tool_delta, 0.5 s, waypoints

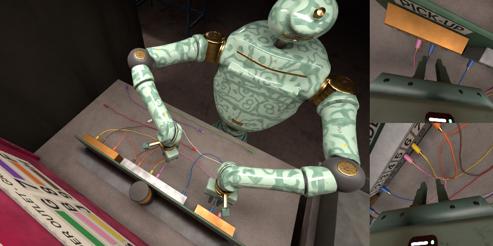R -57 735 268, -10 99 -6, -45 1 89, 24. L 148 746 82, -10 96 -26, -93 0 37, 23. Base. Camera 842, 3 85 52, 100 -4 0

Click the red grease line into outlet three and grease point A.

R566686508493508541500 L419531475518498438500 B500500500
